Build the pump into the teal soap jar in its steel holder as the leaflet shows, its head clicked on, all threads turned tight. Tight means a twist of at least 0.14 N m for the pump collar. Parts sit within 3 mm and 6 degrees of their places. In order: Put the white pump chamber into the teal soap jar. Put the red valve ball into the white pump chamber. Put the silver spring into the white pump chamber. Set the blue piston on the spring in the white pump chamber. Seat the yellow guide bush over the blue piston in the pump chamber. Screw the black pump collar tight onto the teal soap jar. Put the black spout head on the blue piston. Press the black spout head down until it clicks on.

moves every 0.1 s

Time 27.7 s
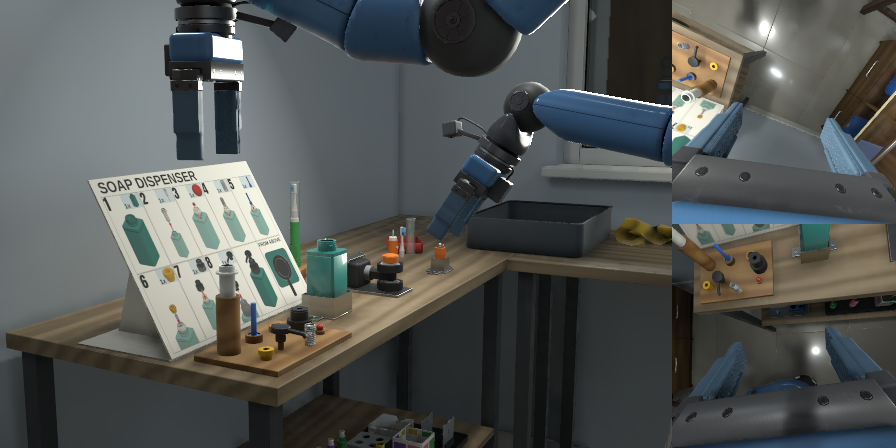C509 R538555559447584513538510592094e630510500 L461518474500600500475500403094e529485440

hold
B502502503
B507506510
B514511520
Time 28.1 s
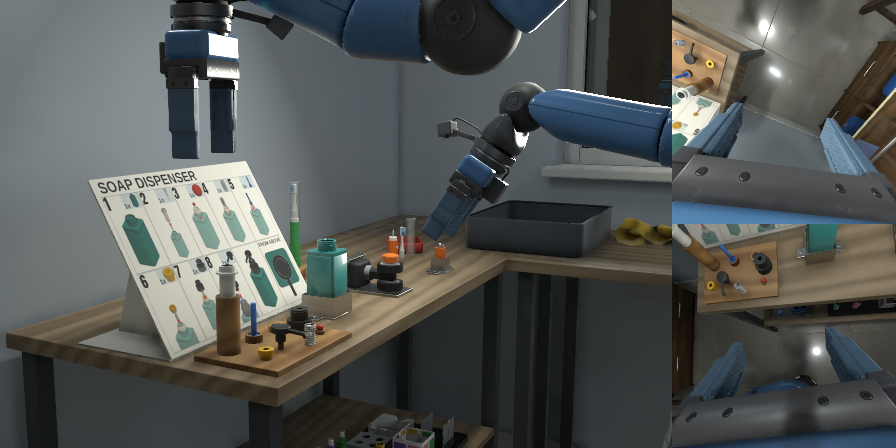C509 R535555557447584511536511593094e628510500 L459518470499600500477500403094e527485438

B521516530
B526520537
B529523541
B530524543
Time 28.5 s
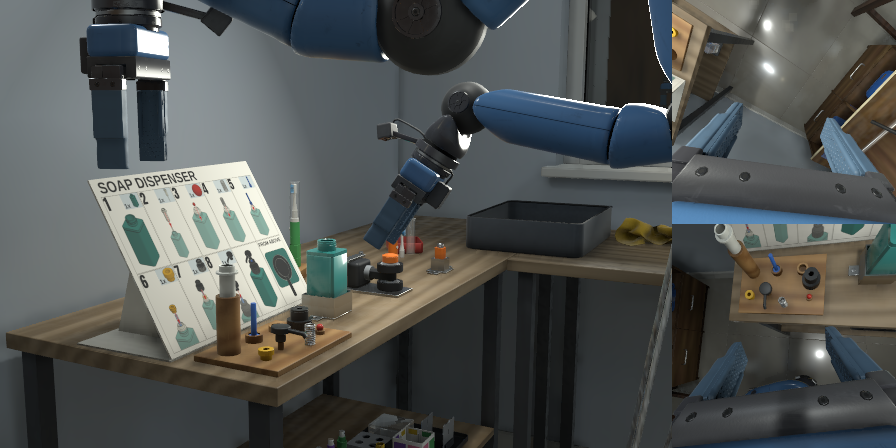C509 R509555539446584505525510596094e611510495 L444519444500600500488500401094e517485422

B529523543
B526521540
B522518534
B518514526
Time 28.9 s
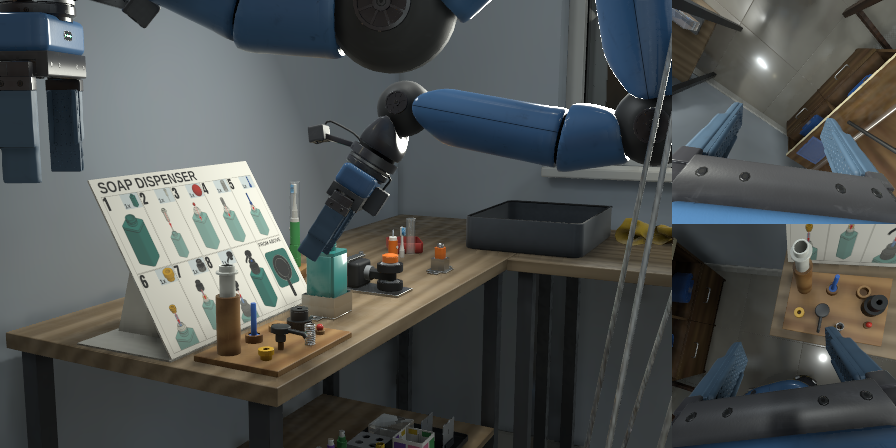C509 R487555519446584499514510599094e592510487 L433519417500600500500500400094e508485403

B512509517
B505504508
hold
hold
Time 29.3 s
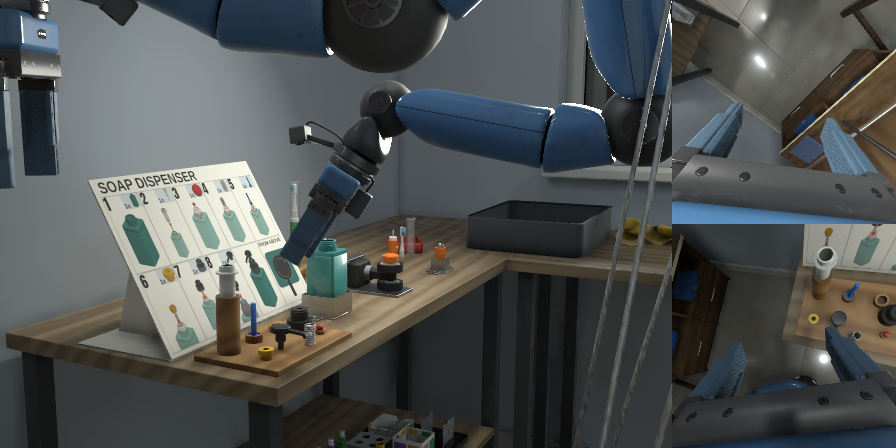C509 R483555515446584498511510599094e587510484 L432519412500600500502500400094e507485398

hold
hold
hold
hold
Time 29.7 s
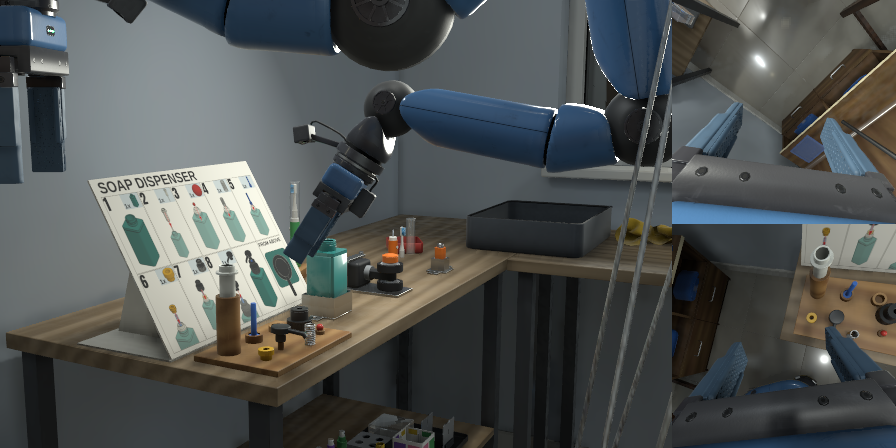C509 R483555516446584498511510599094e588510485 L432518413500600500502500400094e507485398

hold
hold
hold
R494496508501501502462
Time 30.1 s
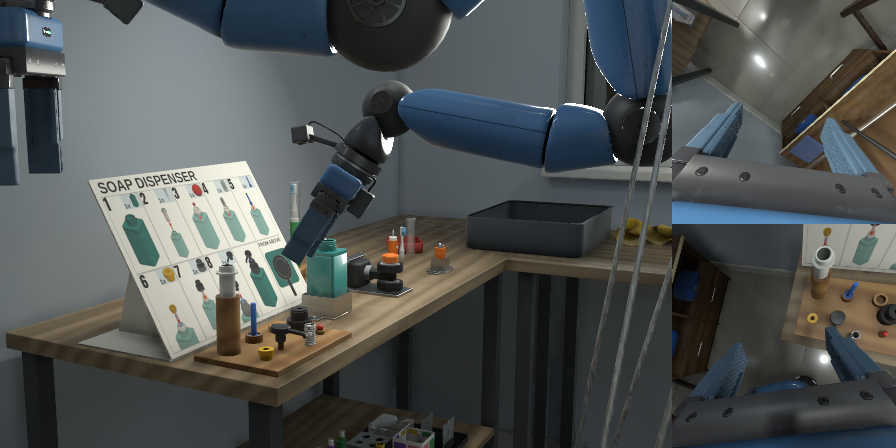C509 R483555516446584498512510599094e588510484 L432518413500600500502500400094e507485398

R485492515502502504500
R477490522504504506500
R472488528505505508500
R470486530506504508500
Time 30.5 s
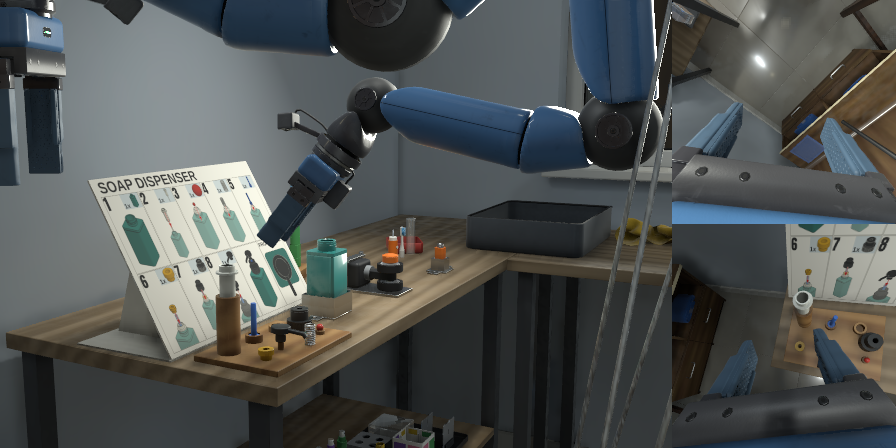C509 R472550527437578506517505598061e581511487 L432518413500600500502500400094e507485398

R472486528506503508500
R480489521505503506500
R487493514504502504500
R494496507
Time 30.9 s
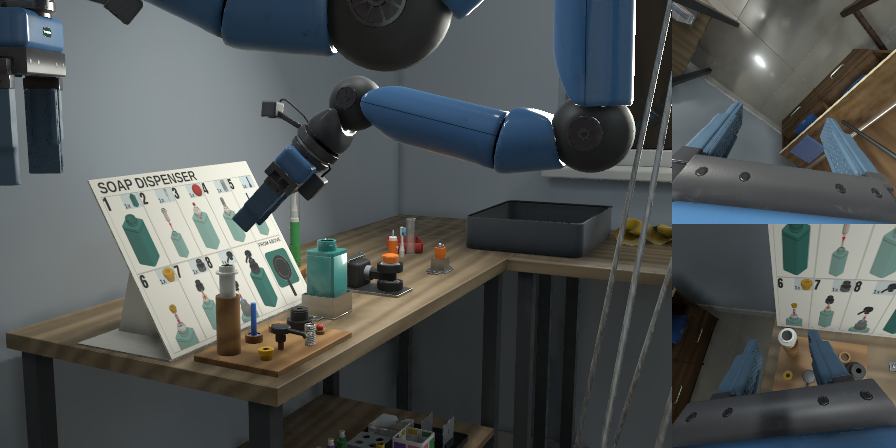C509 R463546535432572513519500598056e574512490 L432518413500600500502500400094e507485398

hold
hold
hold
hold
R500500500
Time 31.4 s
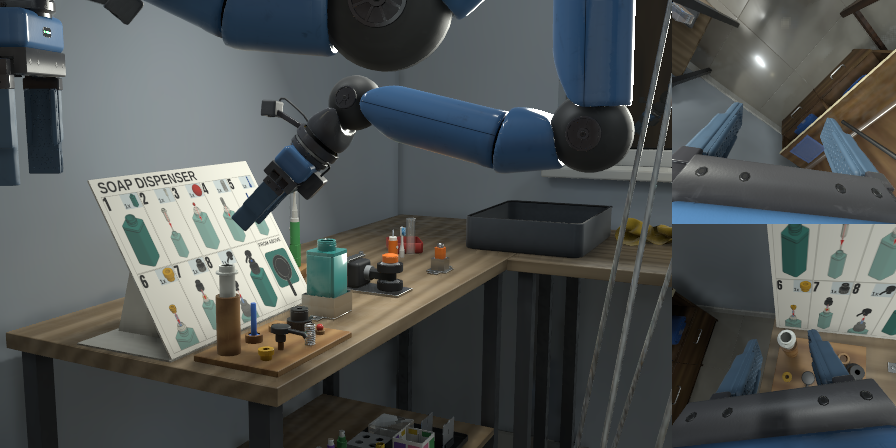C509 R463546535432572514519500598056e574512490 L432518413500600500502500400094e507485398

R498505500500501500482
R494513500
R490521501
R487526502
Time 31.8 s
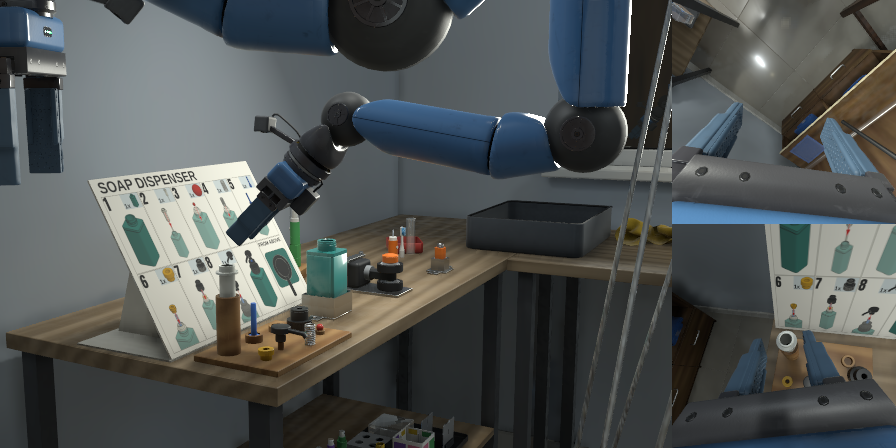C509 R460553536432572514520500598038e572512491 L432518413500600500502500400094e507485398

R486525503
R487519503
R489513502
R492508501
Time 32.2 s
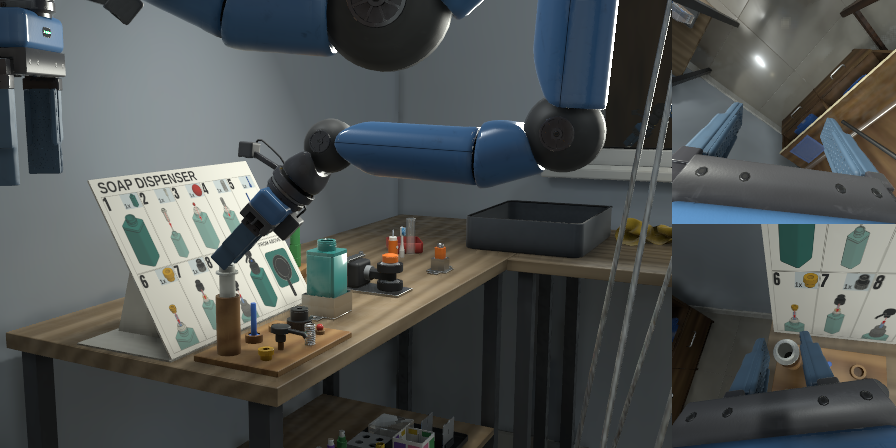C509 R454561537432572514520500598038e567512494 L432518413500600500502500400094e507485398

R495505501
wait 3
R500500500500500500481
hold
hold
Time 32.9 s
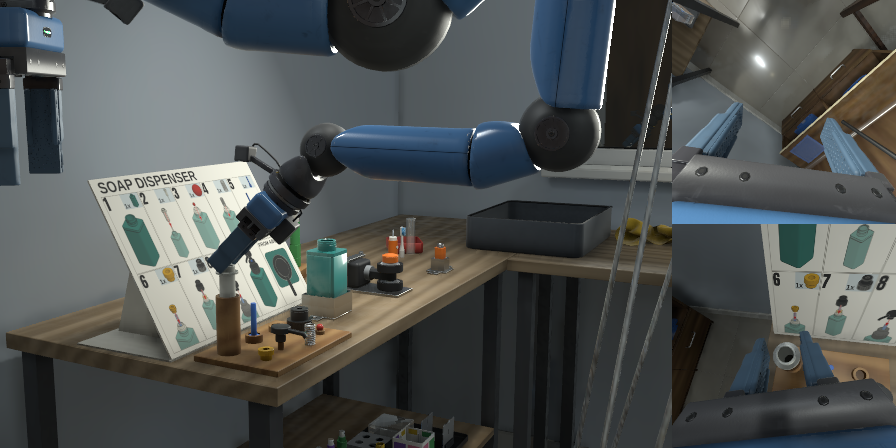C509 R453562537432572514520500598038e565512495 L432518413500600500502500400094e507485398

hold
hold
hold
R501493500
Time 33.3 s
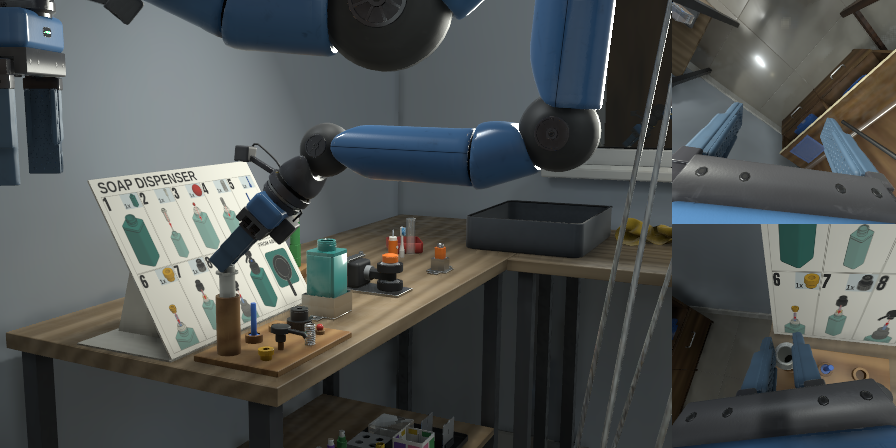C509 R453562537432572514520500598022e565512495 L432518413500600500502500400094e507485398

R501481500
R500468500
R500457500
R500454500
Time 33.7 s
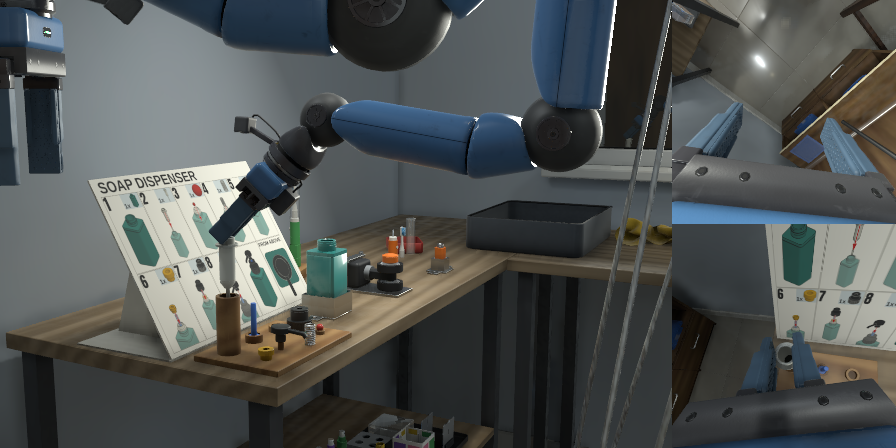C509 R454549537432572514520500598022e566512494 L432518413500600500502500400094e507485398

R500459500
R504470504
R510481510
R519489517500502500500
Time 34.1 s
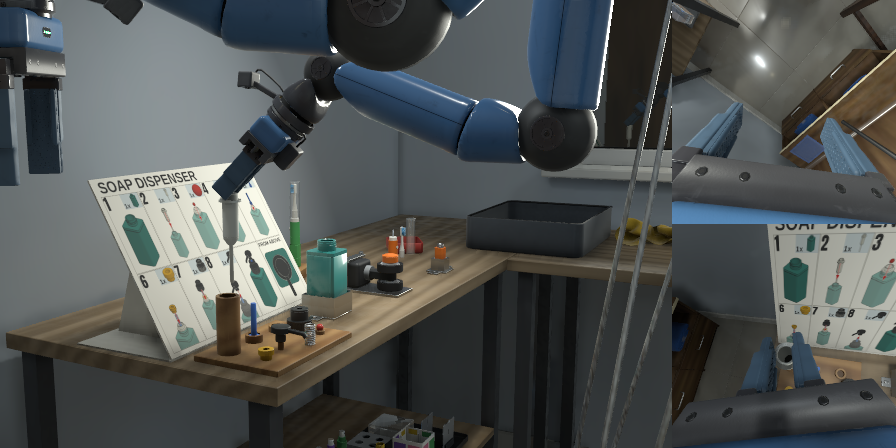C509 R455536538432572514520500598022e565512495 L432518413500600500502500400094e507485398

R529493526500504500500
R536494531500506500500 L501499500
R537494534500507500500
R538494534500507500500
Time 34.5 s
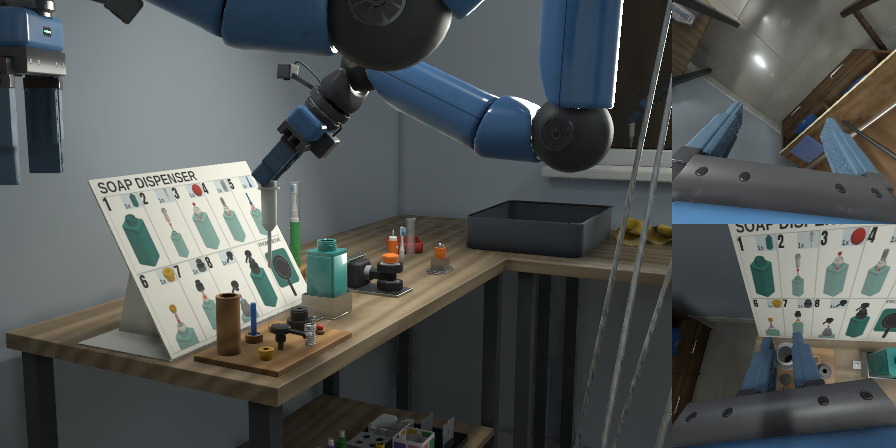C509 R470532552433572519528501596022e569513493 L432518413500600500502500400094e507485398

R537493534501507500500
R537494533501507500500
R537494534500508499500
R537494534500508499500
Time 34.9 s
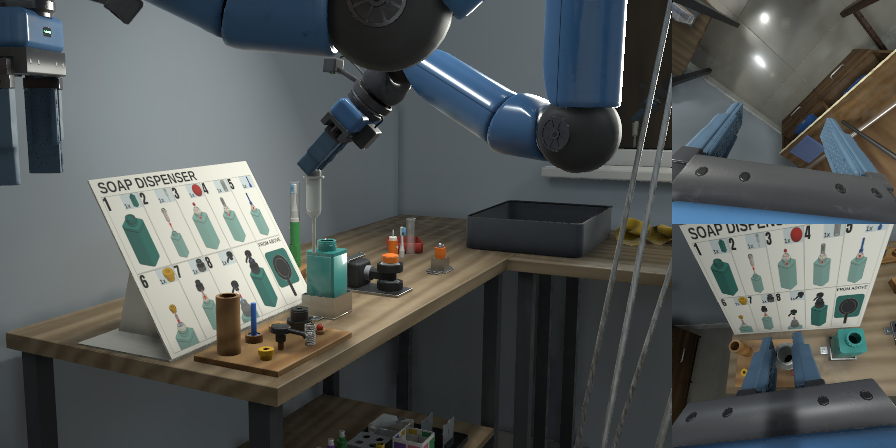C509 R487529567436572527539500592022e570512491 L432518413500600500502500400094e507485398

R538493534500508500500
R538493534500508500500
R537493534500508500500
R531495529500507499500
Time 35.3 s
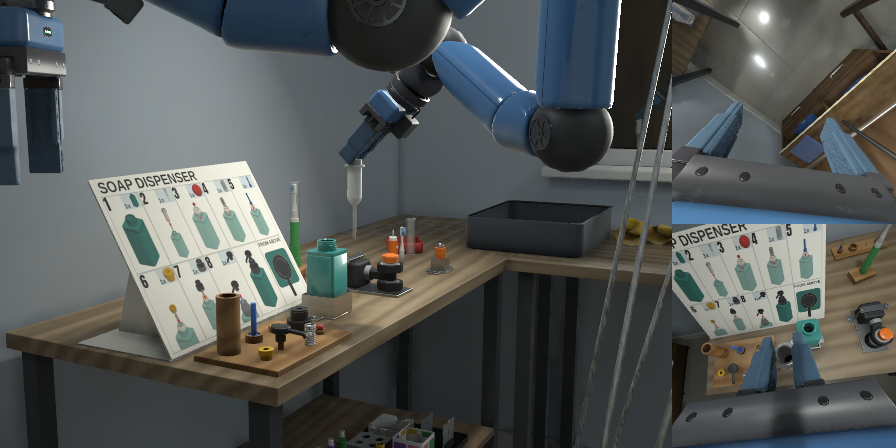C509 R504526583439572534549501587022e568513494 L432518413500600500502500400094e507485398

R523496521500505499500
R514497512501503500500
R505499505
hold
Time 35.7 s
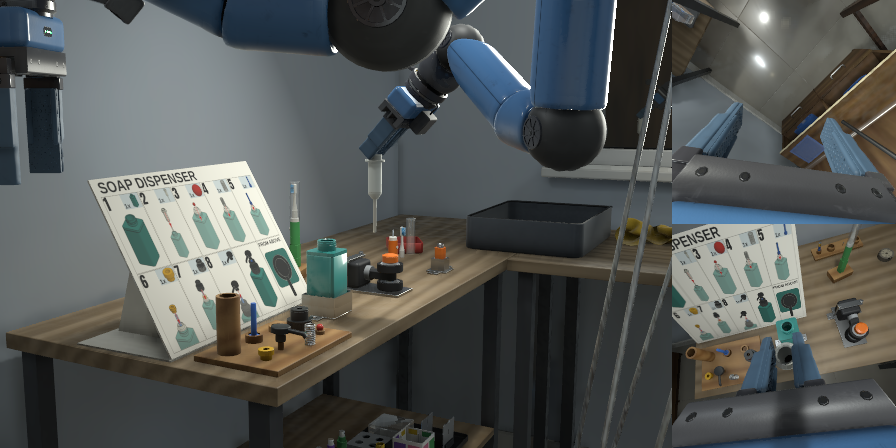C509 R511525589441572537553500584022e567512496 L432518413500600500502500400094e507485398

hold
hold
hold
R490501506
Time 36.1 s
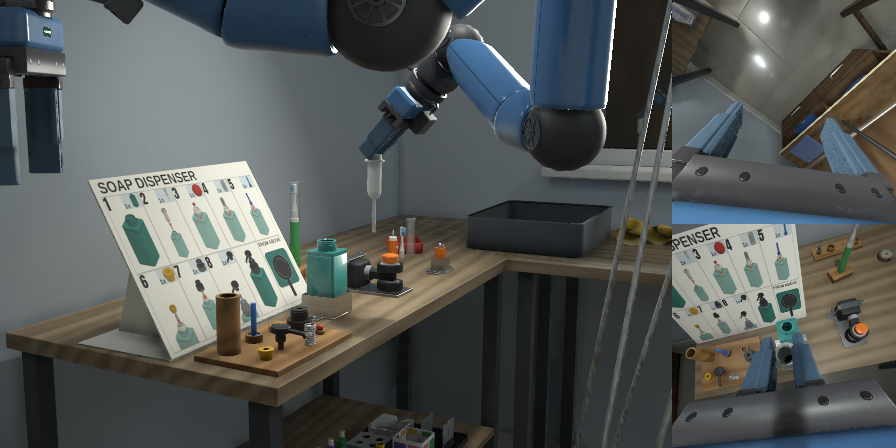C509 R510525589441572537554500584022e567512496 L432518413500600500502500400094e507485398

R478503513
R470504518
R467505521
R469505520
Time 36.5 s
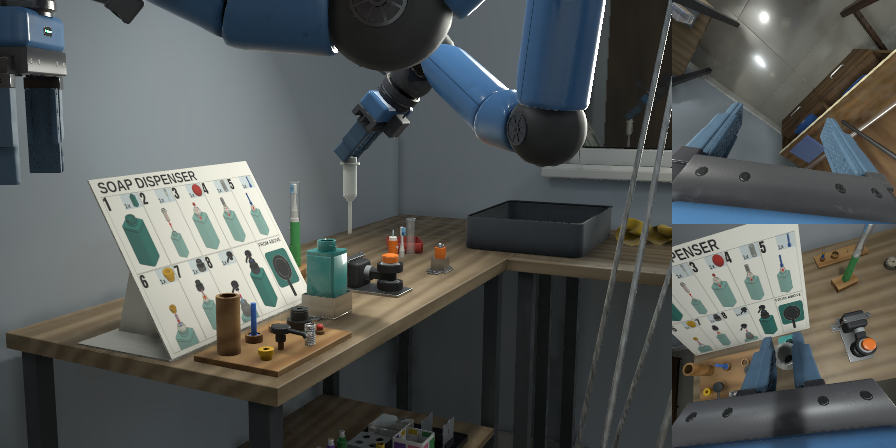C509 R498527596441572537553500585022e563511505 L432518413500600500502500400094e507485398

R474504517
R483504510
R493506504
R499508501500500500500
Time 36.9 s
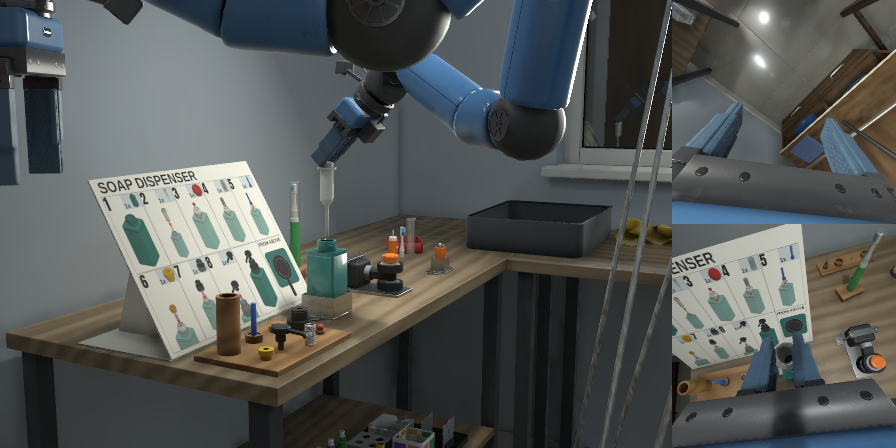C509 R490530601441572537554500584022e559510511 L432518413500600500502500400094e507485398

R501510499
R501519499
R500527500
R500532501
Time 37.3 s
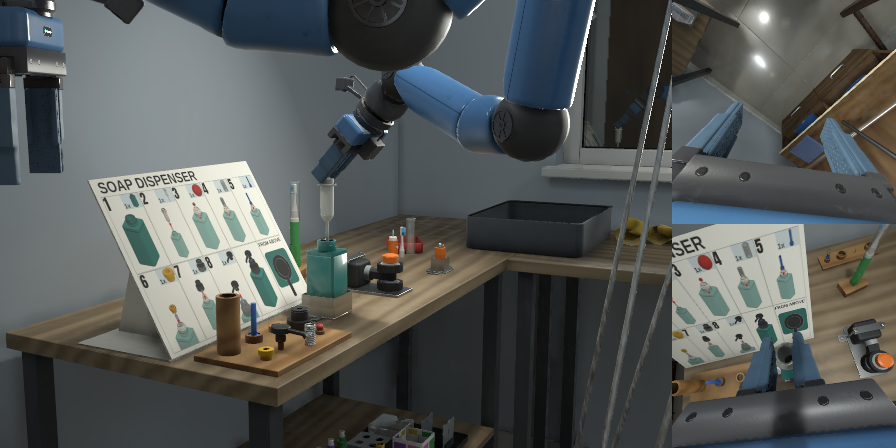C509 R490538601441572537553500585022e560511510 L432518413500600500502500400094e507485398

R501534500
R501534499
R501533499
R501529499
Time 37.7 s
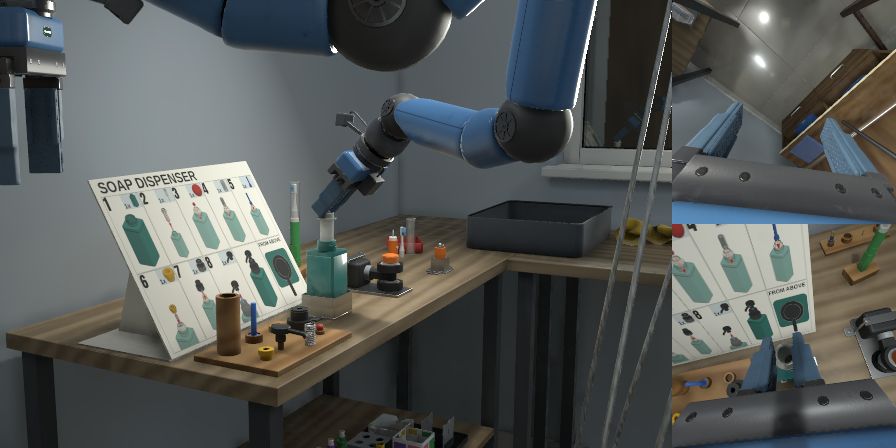C509 R490552601441572537553500585022e561511508 L432518413500600500502500400094e507485398

R501523500
R500516500
R500510500
hold
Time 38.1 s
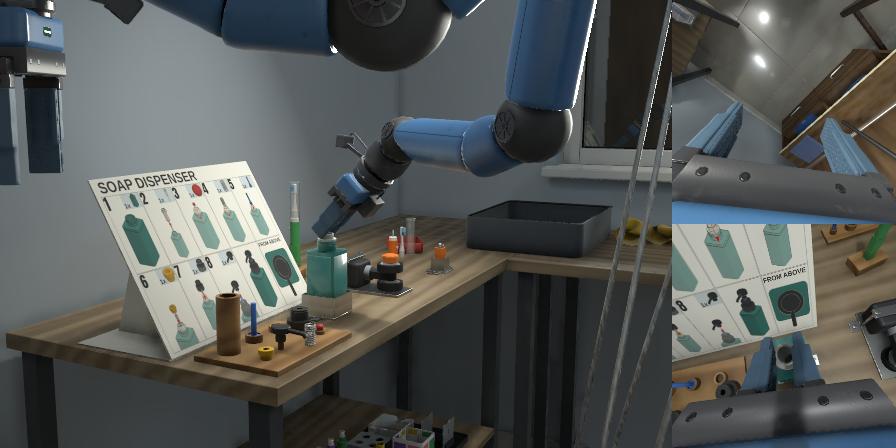C509 R490561601441572537553500584022e561511509 L432518413500600500502500400094e507485398

hold
hold
hold
R501502500500500499534
hold
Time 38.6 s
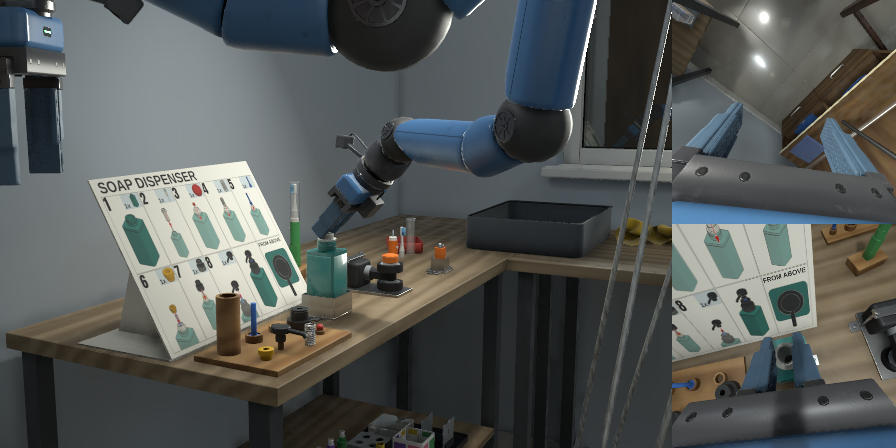C509 R490561601441572538554500584022e561511509 L432518413500600500502500400094e507485398

hold
hold
R500501500
hold
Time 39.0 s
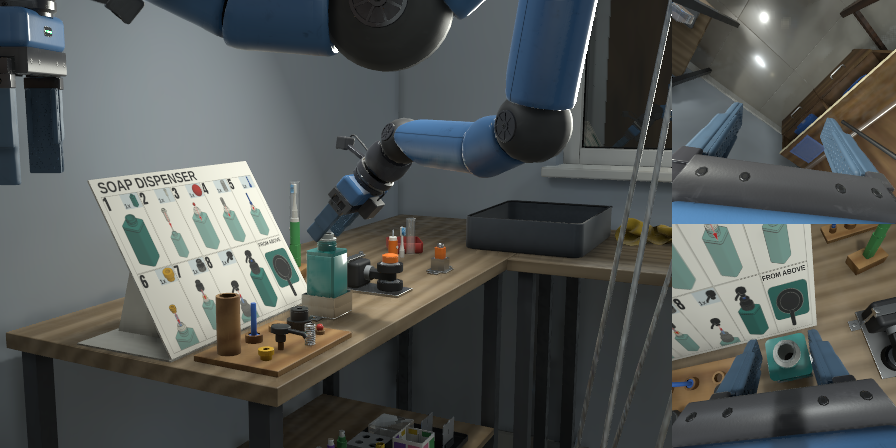C509 R490562601442572537554500584056e561511509 L432518413500600500502500400094e507485398

hold
hold
R500494499500500501500
R501485498500499501500
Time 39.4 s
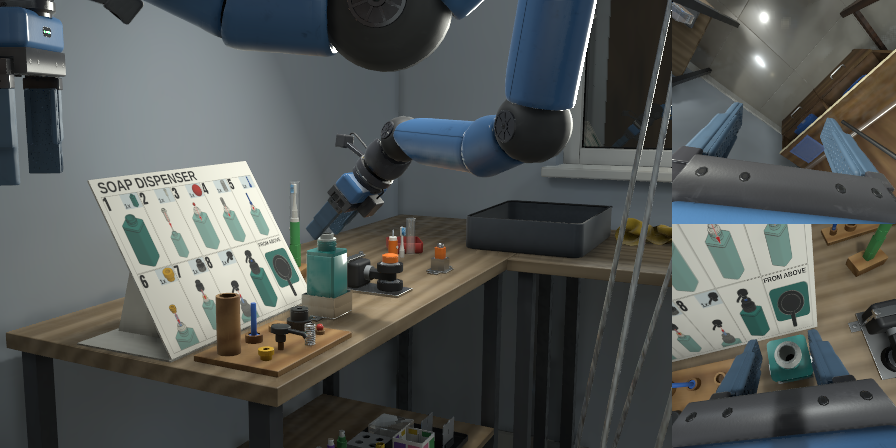C509 R490560601441572537553500585056e561511508 L432518413500600500502500400094e507485398

R502482493501497501500
R503484485501495502500
R504494477501493503500
R505506472502491504500
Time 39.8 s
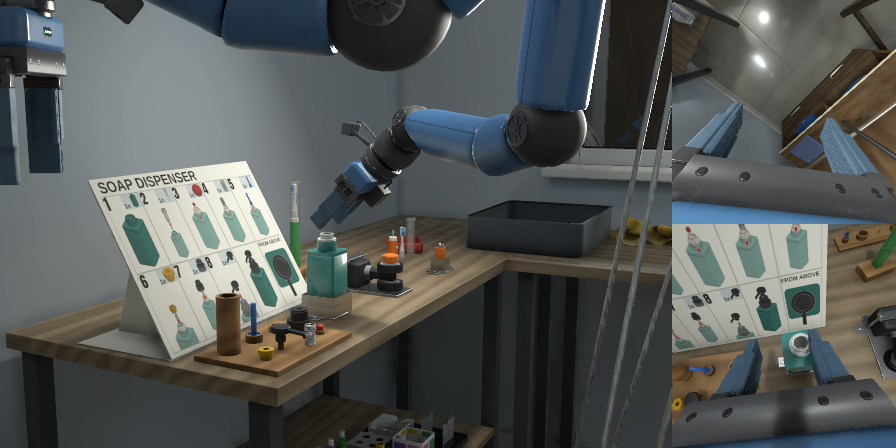C509 R491556593436569533546500589056e564512503 L432518413500600500502500400094e507485398

R506517468502490505500
R507525465502489505500
R508529462502488505500
R507529461501488505500
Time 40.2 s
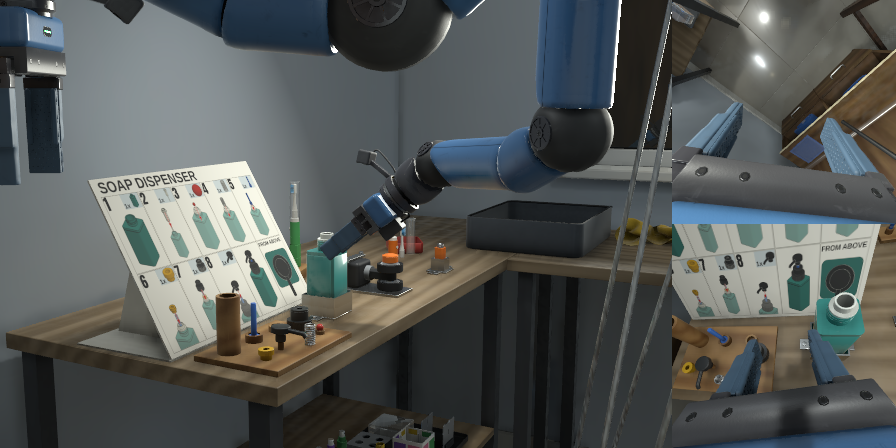C509 R495567577426563523529500596056e568513493 L432518413500600500502500400094e507485398

R507528462501488505500
R507528463501488505500
R507524468501489504500
R505517477501491503500
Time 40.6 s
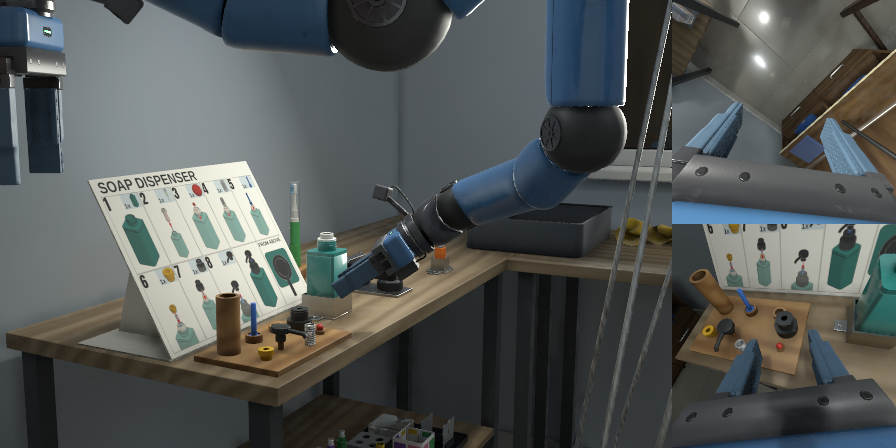C509 R498578562419557510513500599056e571512487 L432518413500600500502500400094e507485398

R503510486500495502500
R501504495500498501500
hold
hold
hold
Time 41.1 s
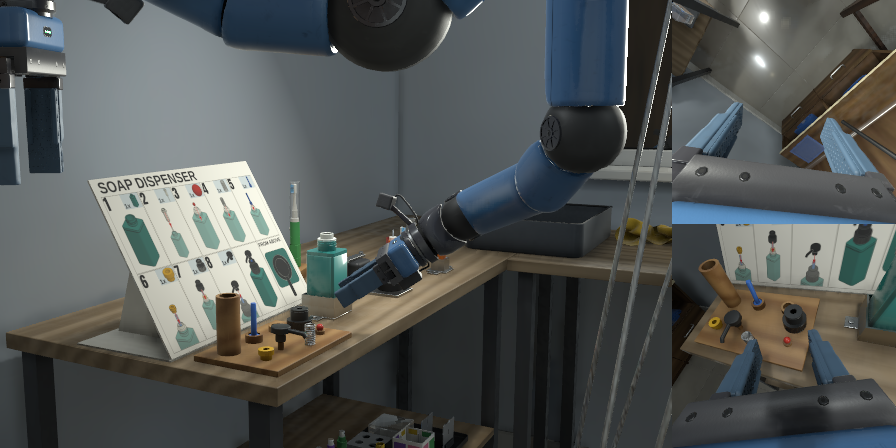C509 R498580560417556508510500600056e571512487 L432518413500600500502500400094e507485398

R492509501500500497464
R483519502499500495500
R480522502499500496500
R481521503
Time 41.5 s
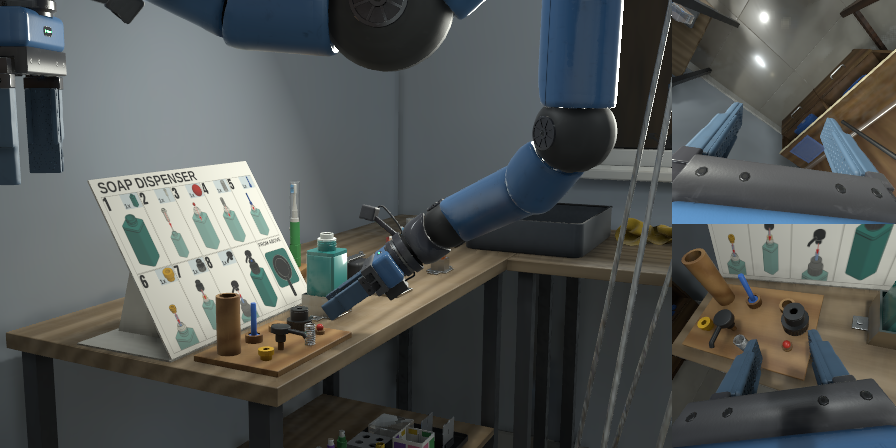C509 R492587560420560507510500600051e569513493 L432518413500600500502500400094e507485398

R485516502
R490510500
R496505499
hold
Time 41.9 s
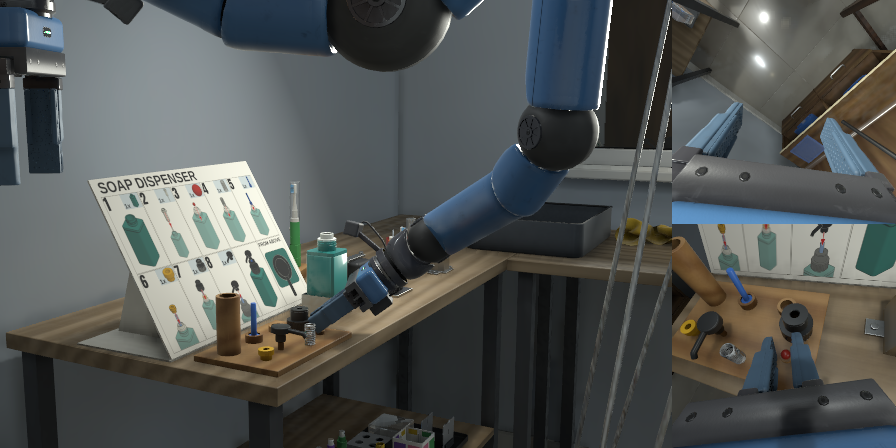C509 R487592561421560507510500600020e566512498 L432518413500600500502500400094e507485398

hold
hold
R500500501500500500489
hold
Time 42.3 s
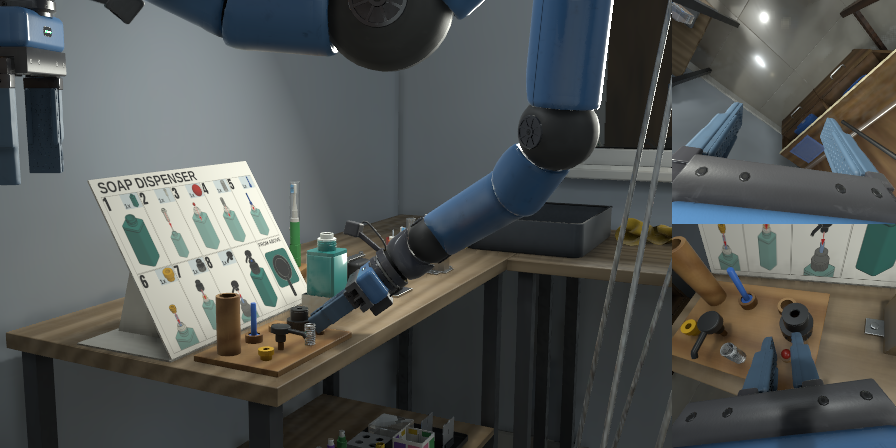C509 R487592561421560507510500600020e566512498 L432518413500600500502500400094e507485398

R500499500
hold
hold
hold
